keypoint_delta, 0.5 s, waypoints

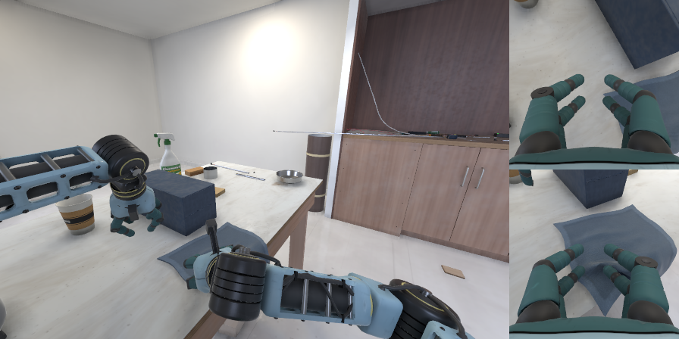R -105 340 373, -38 54 75, 89 -1 46, 26, tips 19 -21 131, 19 21 131, -19 22 132, -19 -22 131. L -288 278 440, -23 87 44, 88 0 47, 27, tips 19 21 131, 19 -21 131, -19 -21 131, -19 21 131. Camera 1191, 0 29 96, 100 0 0

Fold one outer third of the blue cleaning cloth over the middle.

R543472496453509433437510467i500500500m500500499r500501500 L550543539492500501488500489t500500500i500500500m500500500r500500500
